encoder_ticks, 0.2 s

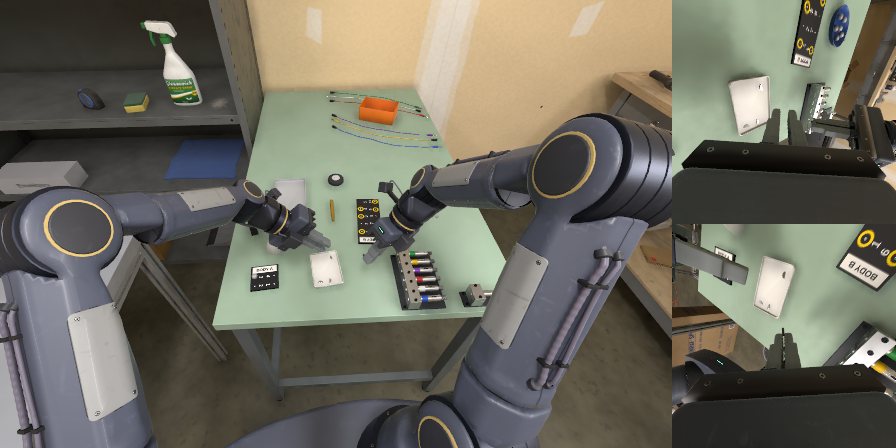R joints 0 24 -14 105 19 54 -45, 436 -201 92, 1 49 -87, 35 -82 -46, 2. L joints -13 52 9 83 25 46 -7, 503 -103 90, -10 -70 -71, -10 -70 70, 10. Torso joints 475. Base. Camera 50 -21 668, 65 -17 -74, -25 -97 0
2053,2324,1890,3245,2260,2663,1537,2,1901,2642,2147,2988,2337,2576,1972,10,475,0,0,2048

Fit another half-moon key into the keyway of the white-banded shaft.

2047,2301,1882,3261,2191,2654,1484,0,1902,2640,2147,2986,2336,2580,1973,10,475,0,0,2048
